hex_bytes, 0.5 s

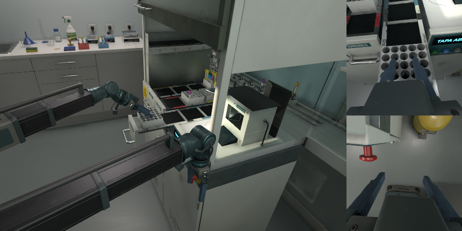R 106 645 536, 0 100 0, 38 0 -93, 80. L -103 563 936, 70 65 29, 38 0 -92, 34. Camera 1525, 2 52 85, 100 -4 0

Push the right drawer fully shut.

8007FF8008008008000007877FE62A80592280093D
